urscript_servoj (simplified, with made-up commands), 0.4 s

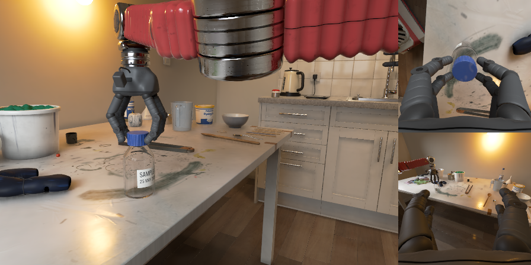R joints 33 14 6 126 81 -80 65, 494 -101 334, 40 91 -7, 92 -40 3, 126, tips 18 -74 147, 18 74 147, -18 74 147, -18 -74 147. L joints 55 76 -34 69 -104 102 51, 445 681 136, 0 0 -100, 45 89 0, 44, tips 18 30 146, 18 -30 146, -18 -30 146, -18 30 147. Torso joints 376. Camera -159 709 260, 95 -26 -19, -27 -96 1
right: servoj([0.5674, 0.2375, 0.1029, 2.2056, 1.4186, -1.4033, 1.1409])
right: rq_move(0)
right: set_thumb([0.018, -0.074, 0.147])
right: set_index([0.018, 0.074, 0.147])
right: set_middle([-0.018, 0.074, 0.147])
right: set_ring([-0.018, -0.074, 0.147])
left: servoj([0.9575, 1.3299, -0.6020, 1.2113, -1.8177, 1.7737, 0.8831])
left: rq_move(166)
left: set_thumb([0.018, 0.030, 0.146])
left: set_index([0.018, -0.030, 0.146])
left: set_middle([-0.018, -0.030, 0.146])
left: set_ring([-0.018, 0.030, 0.147])
set_torso([0.376])

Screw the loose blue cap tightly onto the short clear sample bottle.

left: servoj([0.9589, 1.3296, -0.6025, 1.2098, -1.8180, 1.7743, 0.8787])
left: rq_move(188)
left: set_thumb([0.018, 0.025, 0.146])
left: set_index([0.018, -0.024, 0.146])
left: set_middle([-0.018, -0.024, 0.146])
left: set_ring([-0.018, 0.024, 0.147])
